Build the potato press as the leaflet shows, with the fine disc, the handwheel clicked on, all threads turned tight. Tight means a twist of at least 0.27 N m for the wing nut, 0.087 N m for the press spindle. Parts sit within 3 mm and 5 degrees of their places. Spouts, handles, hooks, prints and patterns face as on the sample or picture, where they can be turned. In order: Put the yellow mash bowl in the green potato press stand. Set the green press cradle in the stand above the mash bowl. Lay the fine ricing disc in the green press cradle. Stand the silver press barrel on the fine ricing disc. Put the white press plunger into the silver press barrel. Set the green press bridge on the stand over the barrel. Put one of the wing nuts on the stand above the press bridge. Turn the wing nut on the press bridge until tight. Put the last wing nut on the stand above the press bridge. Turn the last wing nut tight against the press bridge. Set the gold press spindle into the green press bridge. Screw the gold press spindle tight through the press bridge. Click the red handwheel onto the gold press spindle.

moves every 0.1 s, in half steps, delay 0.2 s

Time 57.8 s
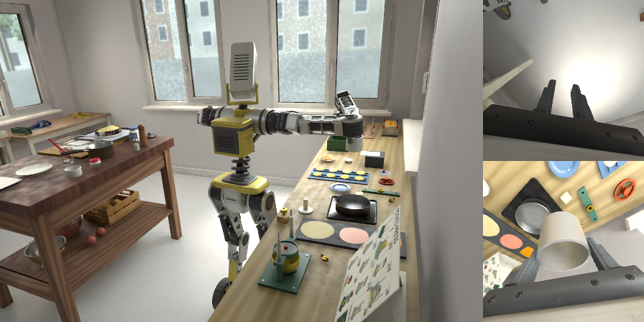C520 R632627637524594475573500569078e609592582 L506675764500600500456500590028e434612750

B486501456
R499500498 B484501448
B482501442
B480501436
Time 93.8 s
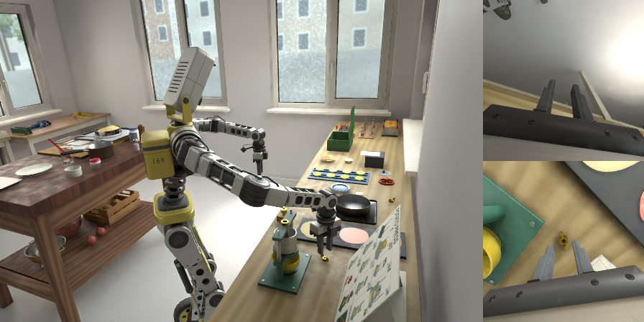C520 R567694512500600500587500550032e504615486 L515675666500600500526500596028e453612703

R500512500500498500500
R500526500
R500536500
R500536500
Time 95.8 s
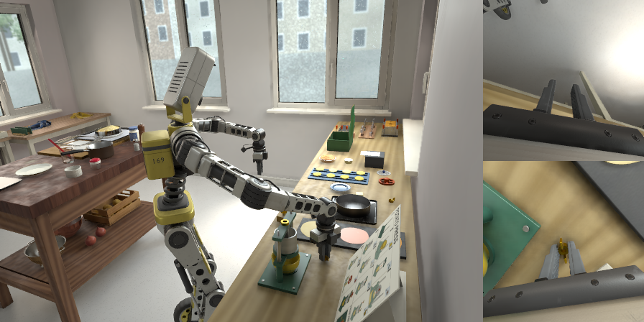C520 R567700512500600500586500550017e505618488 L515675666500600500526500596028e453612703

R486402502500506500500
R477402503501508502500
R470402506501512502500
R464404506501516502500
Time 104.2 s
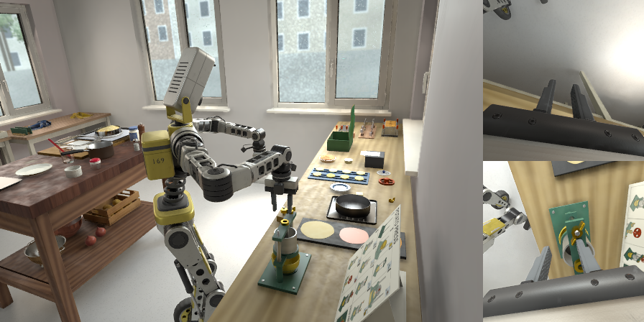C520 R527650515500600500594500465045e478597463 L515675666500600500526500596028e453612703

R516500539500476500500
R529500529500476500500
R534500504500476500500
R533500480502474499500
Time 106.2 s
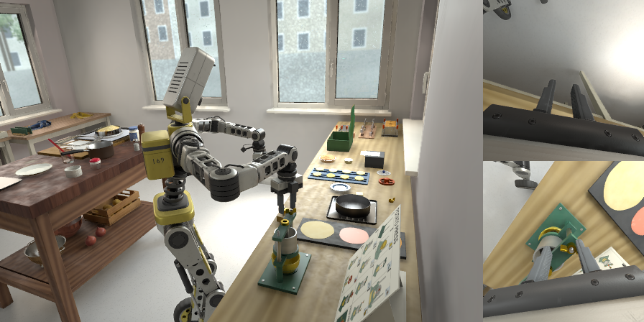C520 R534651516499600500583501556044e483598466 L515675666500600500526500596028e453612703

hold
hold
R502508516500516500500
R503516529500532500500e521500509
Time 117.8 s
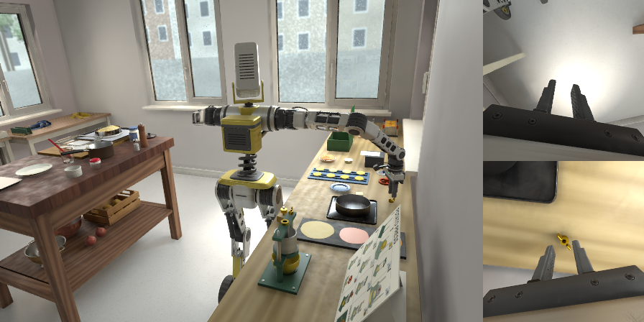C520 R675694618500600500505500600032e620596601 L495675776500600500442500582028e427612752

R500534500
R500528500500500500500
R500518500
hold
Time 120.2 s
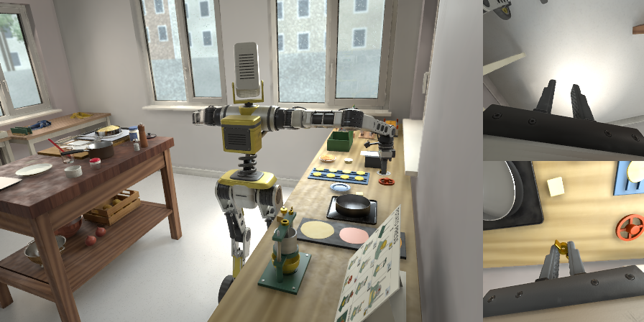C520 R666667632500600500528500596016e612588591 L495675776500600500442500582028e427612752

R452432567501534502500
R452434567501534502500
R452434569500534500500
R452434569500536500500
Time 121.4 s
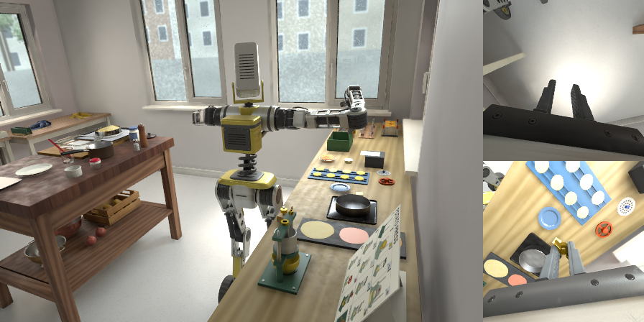C520 R638627672500600500583500556016e621590603 L495675776500600500442500582028e427612752

hold
hold
hold
B498500498
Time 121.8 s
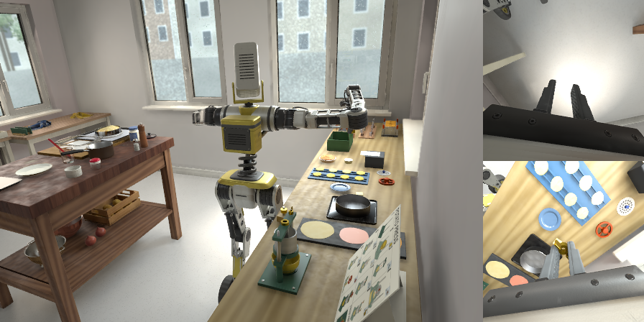C520 R638627672500600500583500556016e621590604 L495675776500600500442500582028e427612752

B493500491
B486500482
B479501473
R499500496 L501498497 B473501464
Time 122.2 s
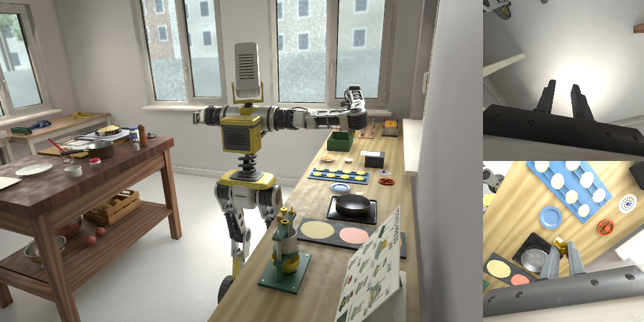C520 R637627666500600500585500553016e619590598 L497675774500600500444500583028e428612751

R499498496 B466501455
L502500499 B460502447
B455502441
B451503435
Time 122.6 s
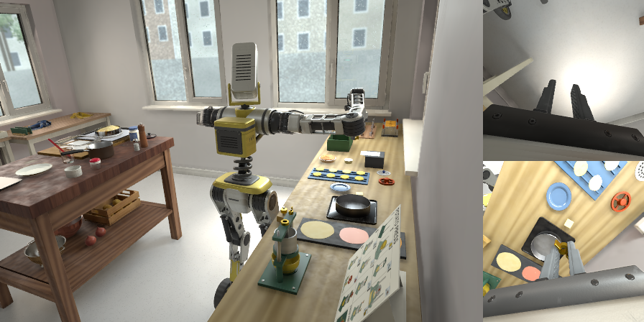C520 R631627634500600500591500542016e604590570 L507675760500600500456500590028e436612747

R499500498 L500500500 B448504430
B445504426
B442504424
B441504422
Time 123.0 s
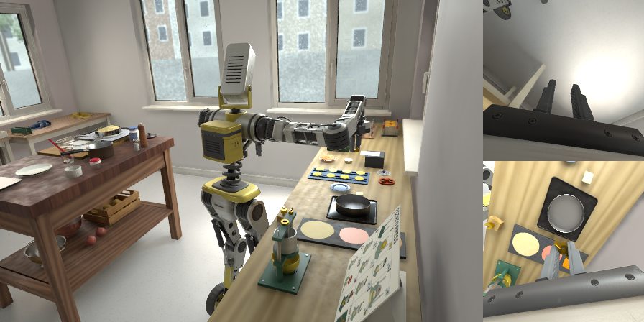C520 R616627592500600500597500524016e582590540 L518675739500600500473500596028e444612741

B440504421
L500500500 B441504421
B442505423
B444504426
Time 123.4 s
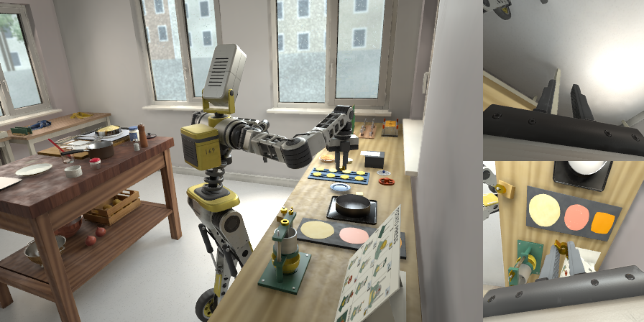C520 R585627543500600500600500500016e539590500 L525675710500600500497500600028e454612729

B447504430
B452503435
L501500502 B456502441
B461502448
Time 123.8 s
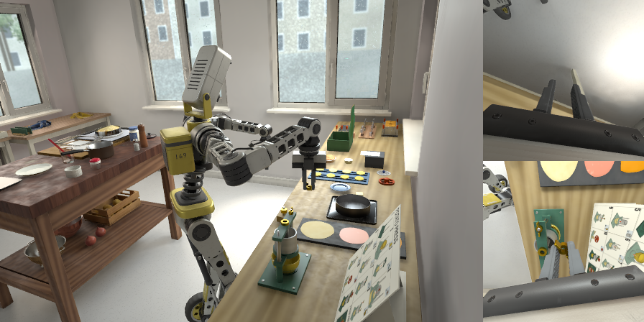C520 R546627506500600500597500478016e491590474 L525675681500600500520500598028e461612716

B466502455
L499500503 B472501463
R503500503 B479500472
B487500482
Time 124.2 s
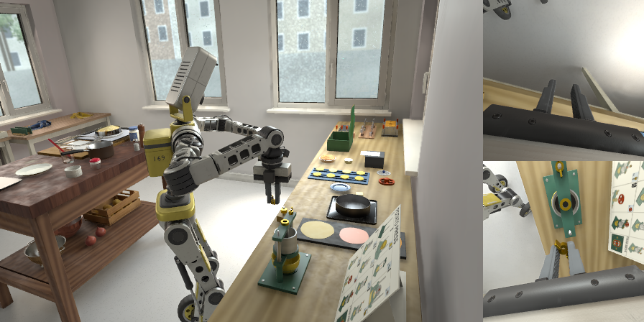C520 R516627486501600500593500463016e454590462 L522675663500600500535500594028e464612706

B494500491
R503500503 L501502504
L501502502
hold
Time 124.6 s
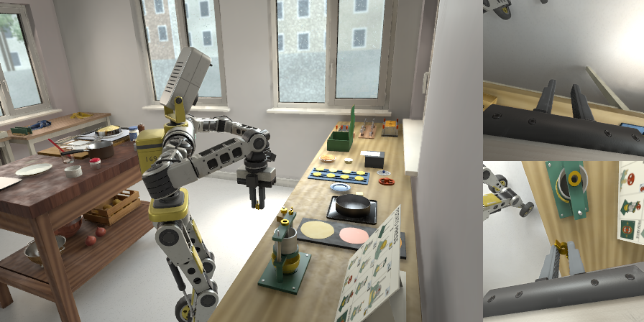C520 R506627481500600500591500458016e439590459 L520675657500600500539500592028e464612702

hold
R504502500
R527510504
R552522507
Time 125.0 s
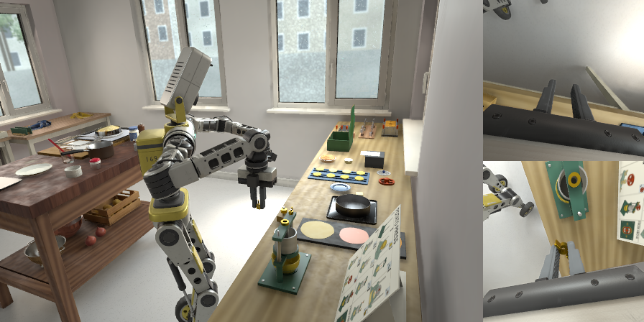C520 R507627481500600500591500458016e440590459 L520675657500600500539500592028e464612702

R563546507
R561564506
R538568504
R515560500
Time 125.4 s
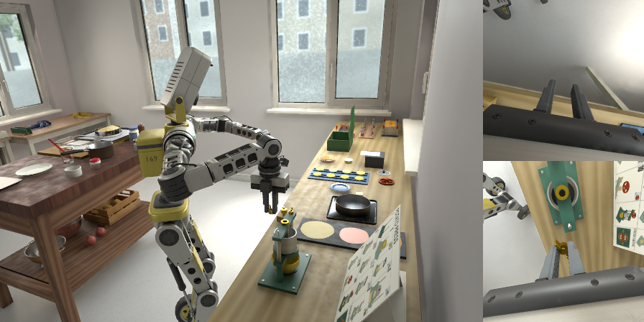C520 R518634482500600500591500458016e449593460 L520675657500600500539500592028e464612702

R502542499
R500524500
hold
R500502500
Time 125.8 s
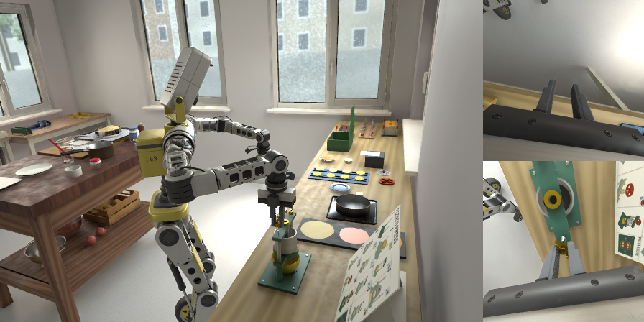C520 R521646482500600500591500458016e452596461 L520675657500600500539500592028e464612702

R500500500502500499500
hold
hold
hold
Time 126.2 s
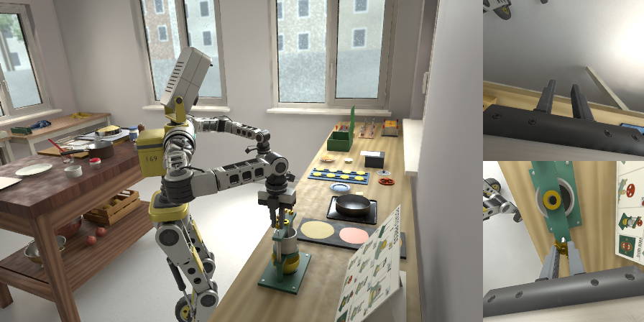C520 R521646482500600501591500458016e452595461 L520675657500600500539500592028e464612702

hold
hold
R503498501
hold
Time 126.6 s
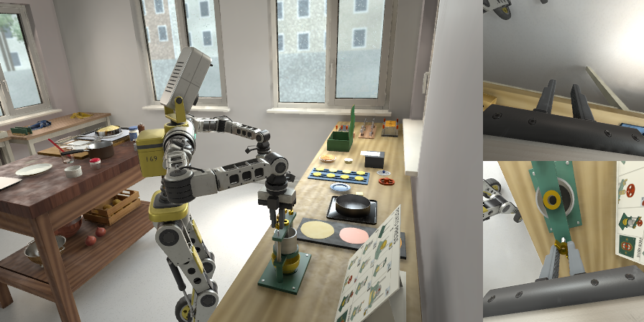C520 R521646482500600501591500458016e452595461 L520675657500600500539500592028e464612702

hold
hold
R500504500
R499510498
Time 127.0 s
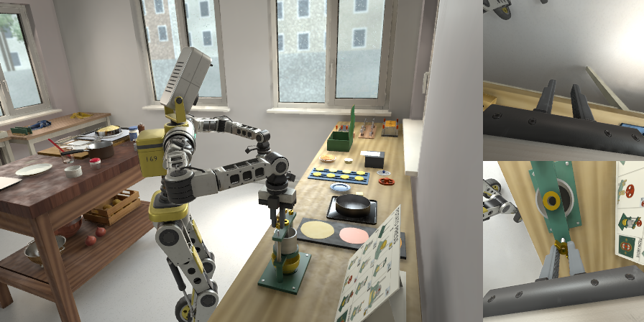C520 R521646483500600501591500458016e452596461 L520675657500600500539500592028e464612702

R499514498
R498514501500498500500
R498514501
R500512500
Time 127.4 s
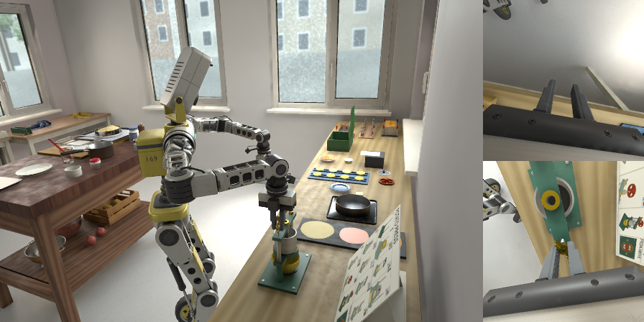C520 R521648482501600501591500459016e452596461 L520675657500600500539500592028e464612702

R500512500
R500512500
R500510500
R500508500
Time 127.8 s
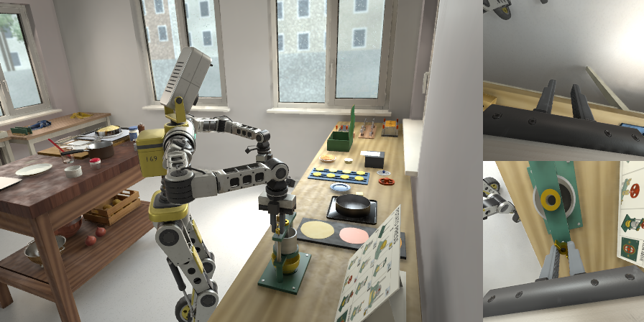C520 R521651482500600501591500459016e452596461 L520675657500600500539500592028e464612702

hold
R500502500
hold
hold
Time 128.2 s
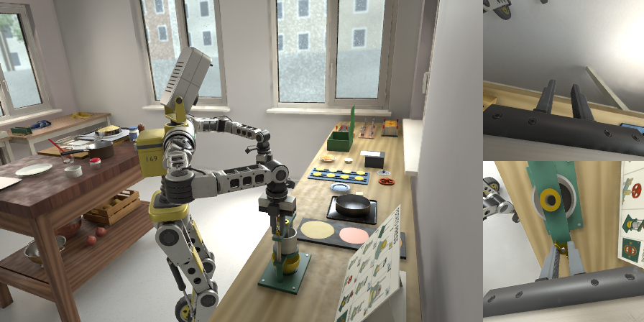C520 R521653483500600501591500459016e452596461 L520675657500600500539500592028e464612702

R500502500500546500500
R500502500500594500500
R500502500500610500500
R500502500501610502500
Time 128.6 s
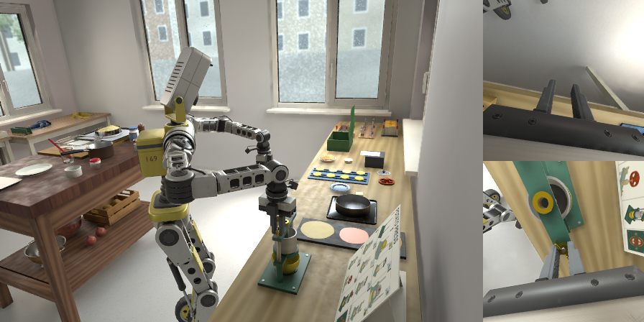C520 R521653483501600501579500439016e452596461 L520675657500600500539500592028e464612702

R502502499501610502500
R502502499500610500500
R501502497500610500500
R501500497500602500528
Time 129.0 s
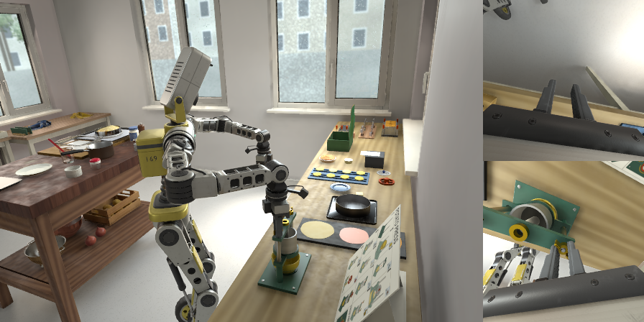C520 R521653483500600500507500400016e452596461 L520675657500600500539500592028e464612702

R501496497500564500500
R500492500500522500500
R500494500500504500500
hold
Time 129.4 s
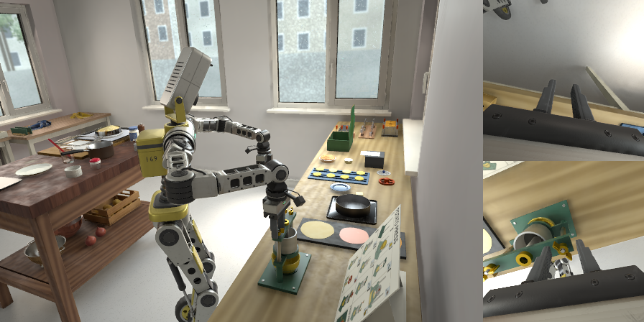C520 R521652482500600500450500413044e452596461 L520675657500600500539500592028e464612702

hold
hold
R489492526500486500500
R479488549500474500500
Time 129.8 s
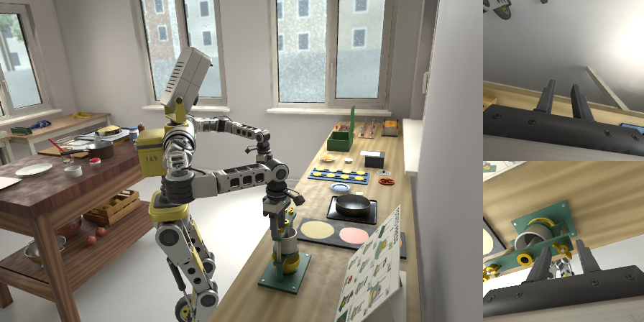C520 R521652482500600500450500414044e452596461 L520675657500600500539500592028e464612702

R490490549500470500500
R508496540500470500500
R526500526502470499500
R537500511503470501500
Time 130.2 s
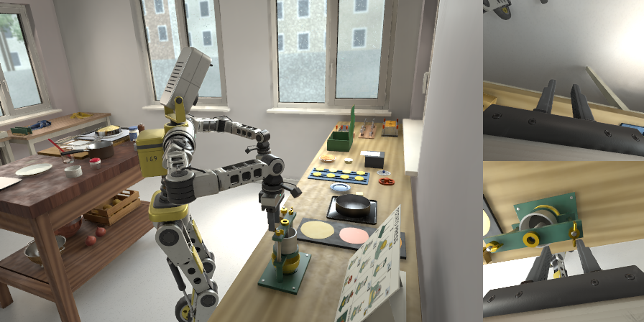C520 R519650491500600500466500406045e453596461 L520675657500600500539500592028e464612702

R539500491500470500500
R537500481501468497500
R513502469500468500500
R485500463500470500500
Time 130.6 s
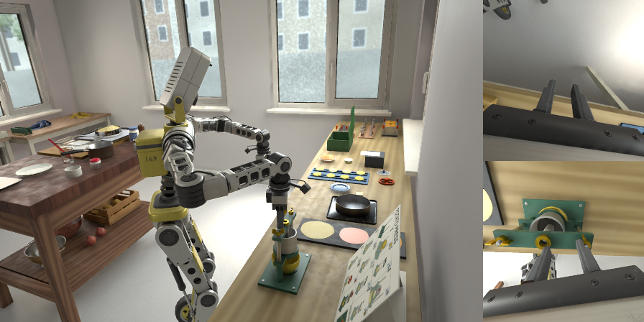C520 R526650491500600500488500401044e459600463 L520675657500600500539500592028e464612702

R461500468499470498500
R447500480500470500500
R445502498498472501500
R453502517500472500500
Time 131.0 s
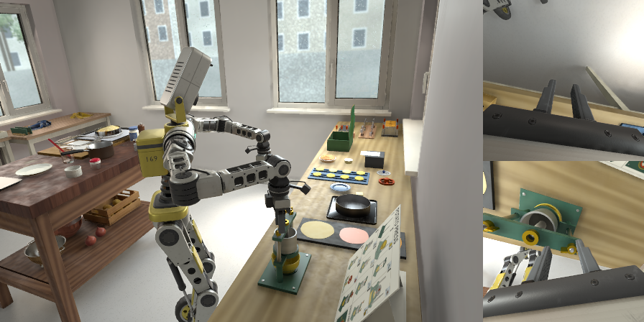C520 R522650486500600501512500401044e455598461 L520675657500600500539500592028e464612702

R475502529501470502500
R497500536501470502500
R518500534501470502500
R535500523500470500500
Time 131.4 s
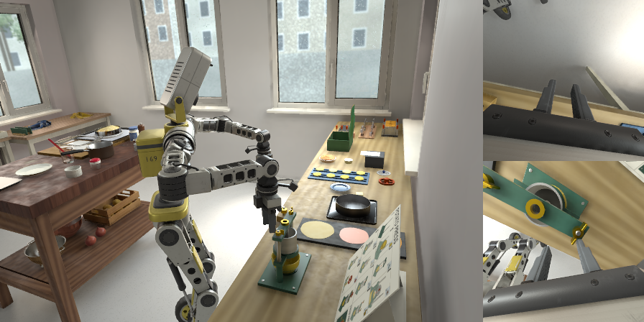C520 R514650489500600500534500406045e448593460 L520675657500600500539500592028e464612702

R541500505502470499500
R534500484502470499500
R514500464500470500500
R495500455499470498500
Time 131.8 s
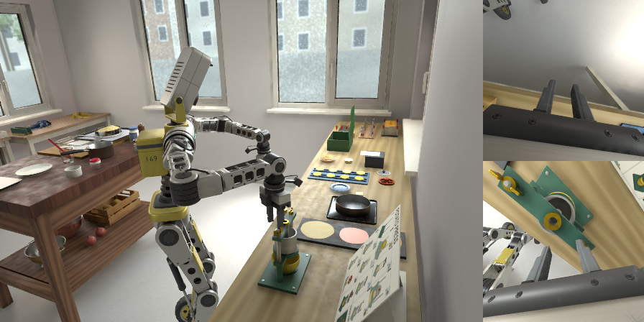C520 R521650492499600501554501416043e455598461 L520675657500600500539500592028e464612702

R475502454499470498500
R458502461498470501500
R452500478498472501500e455476490
R458500504500472500500
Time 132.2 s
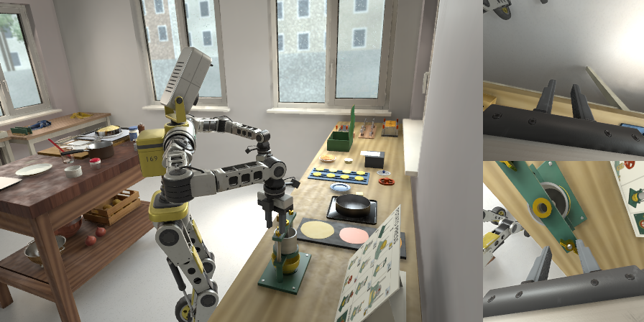C520 R518650484500600501573500431044e451595461 L520675657500600500539500592028e464612702

R475500523500470500500
R488500535499470503500
R509500539501470502500
R526500533503470501500
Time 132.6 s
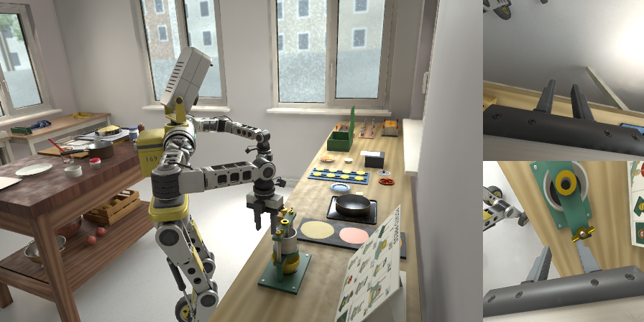C520 R511651485500600500586500449044e444591459 L520675657500600500539500592028e464612702

R534500514502470499500
R534500488500470500500
R525500466500470500500
R515502451499470498500
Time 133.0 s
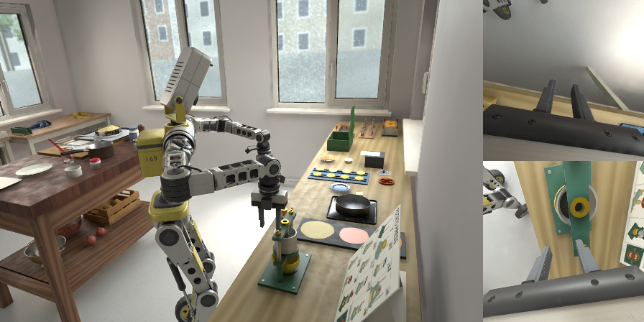C520 R516651489499600500595501470043e450594460 L520675657500600500539500592028e464612702

R495502446499472498500
R476500447498472501500
R466500469498472501500
R464502495500470500500
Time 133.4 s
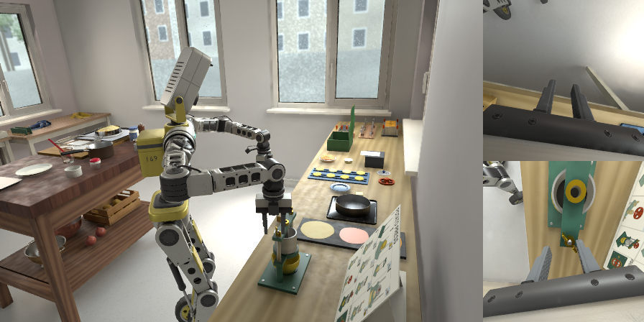C520 R517651480499600500600501493044e449594460 L520675657500600500539500592028e464612702

R468502517500470500500
R479500534500470500500
R499500539500470500500
R517500536501470502500
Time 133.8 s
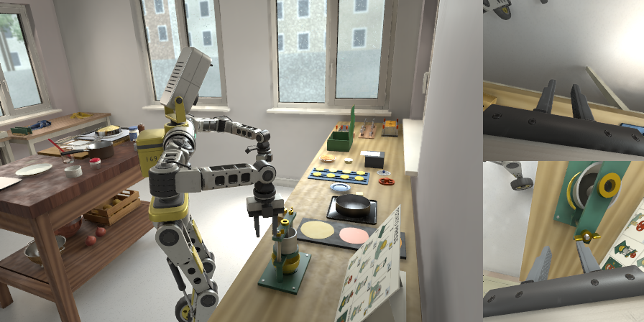C520 R511651479500600500599500516044e442590459 L520675657500600500539500592028e464612702

R531500518501470502500
R539500495500470500500
R541500473499470498500
R536500460499472498500
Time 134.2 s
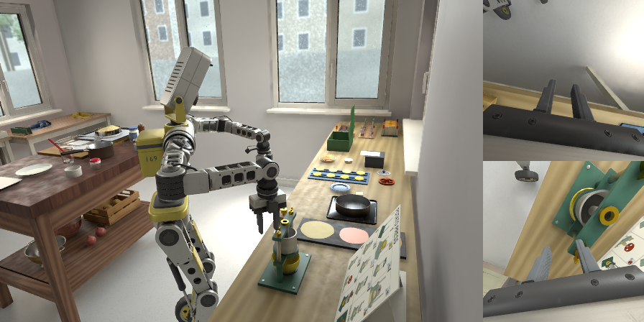C520 R514651485499600500593501538043e447593460 L520675657500600500539500592028e464612702

R523500467501484497500
hold
hold
R500500500
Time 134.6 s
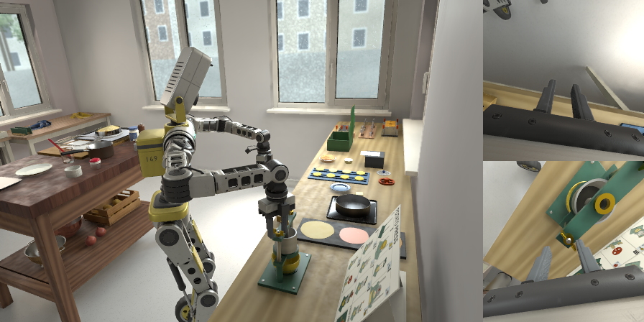C520 R520651479499600500585500553044e451595460 L520675657500600500539500592028e464612702

R501502502498502501500
R503510514498516501500
R504514526500530500500
R504512520500534500500
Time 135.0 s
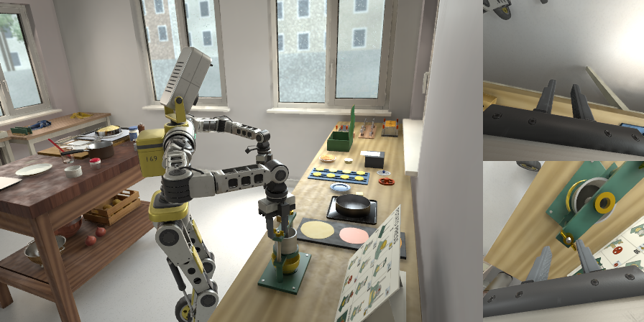C520 R520651479499600499586501551044e451595460 L520675657500600500539500592028e464612702

R503508507500530500500
R501504502500518500500
hold
hold
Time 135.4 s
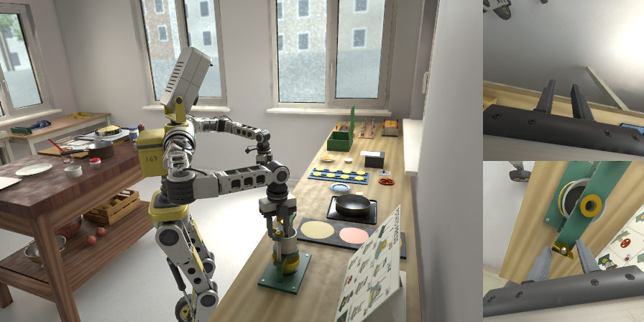C520 R521654482499600499596501529044e453596461 L520675657500600500539500592028e464612702

R500500500500500500460
R499500498500500500460
R499500498500500500467
hold
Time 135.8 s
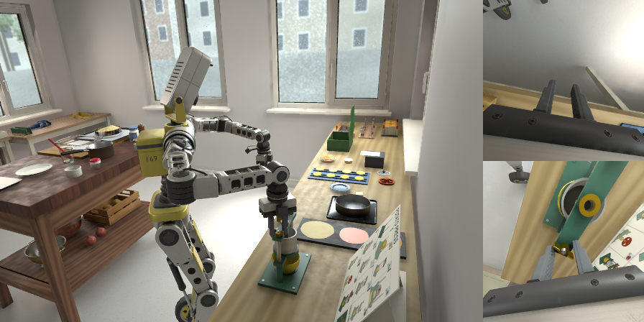C520 R521654483499600500596501528017e453596461 L520675657500600500539500592028e464612702

R499500498500506500500
R499500498500534500500
R499500498500564500500
R499500498500580500500
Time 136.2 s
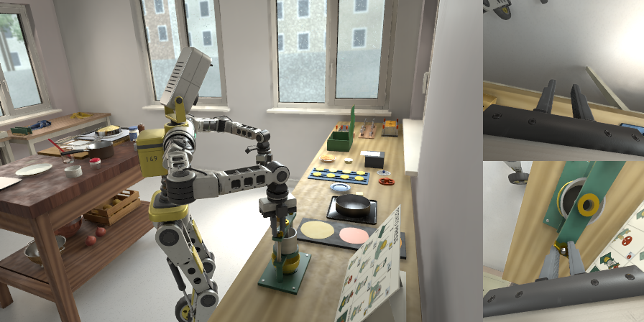C520 R521654483499600500597501523016e453596461 L520675657500600500539500592028e464612702

R499500498500584500500
R499500498500582500500
R499500498500580500500
R499500498498568501500
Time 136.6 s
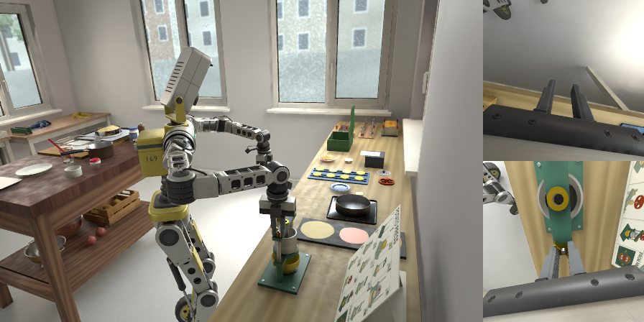C520 R521654483499600500594501465016e453596461 L520675657500600500539500592028e464612702

R499500498498554501500
R499500498498548501500
R499500498498544501500
R499500498498530501500
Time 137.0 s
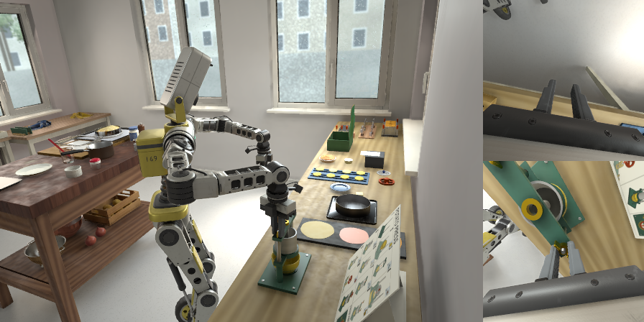C520 R521654483499600500568501427016e453596461 L520675657500600500539500592028e464612702

hold
hold
R499500498500506500516
hold
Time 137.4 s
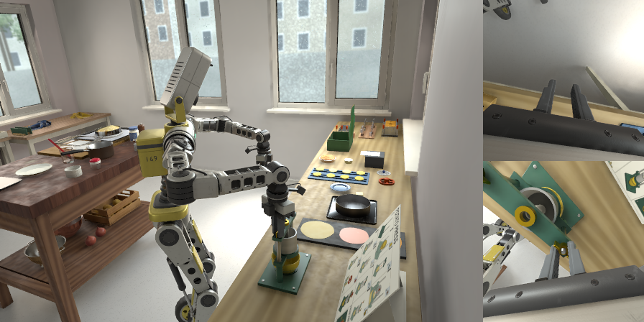C520 R521654483499600500556501417017e453596461 L520675657500600500539500592028e464612702

hold
hold
hold
hold
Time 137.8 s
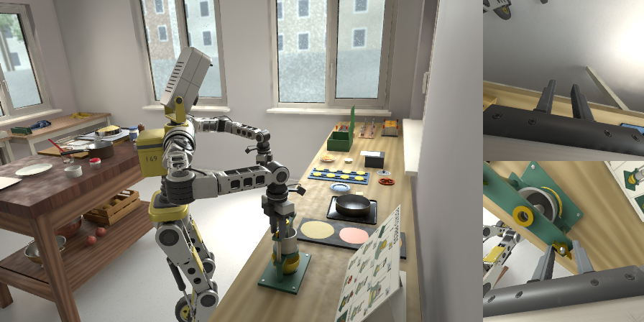C520 R521654482499600500554501416033e453596461 L520675657500600500539500592028e464612702

hold
R500482500
R501462504500498500500
R503444525500494500500
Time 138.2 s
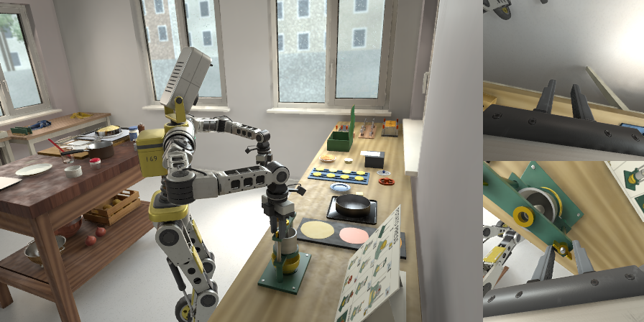C520 R521653482499600500554501416033e453596461 L520675657500600500539500592028e464612702

R508438551500488500500
R512456579500480500500
R516480597500474500510e562520520
R517498605500472500500e567520527
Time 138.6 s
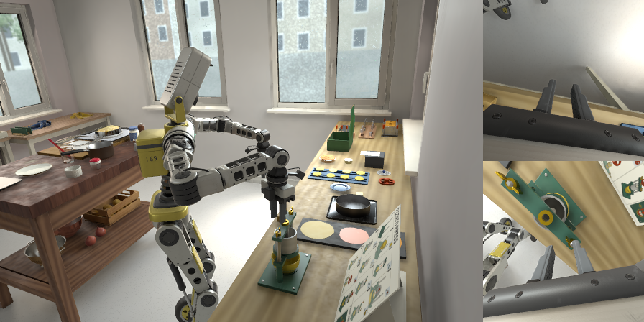C520 R522641490500600500560500420033e456597462 L520675657500600500539500592028e464612702

R517508605500472500500e573524535
R515516606500474500500e573528542
R517518605500474500500e570526545
R516520604500472500500
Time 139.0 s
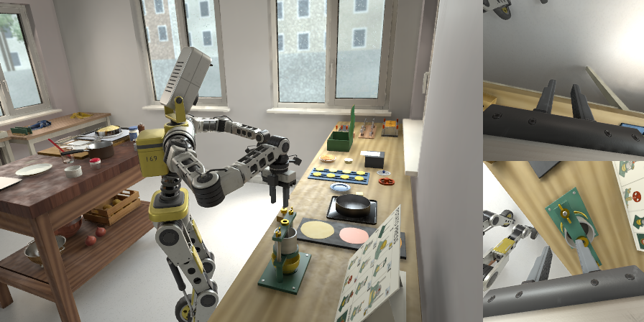C520 R526641513500600500575500434043e470602467 L520675657500600500539500592028e464612702

R516522604502472499500
R516524604502474499500e561516560
R516528604500474500500e561502566
R515530602500474500500
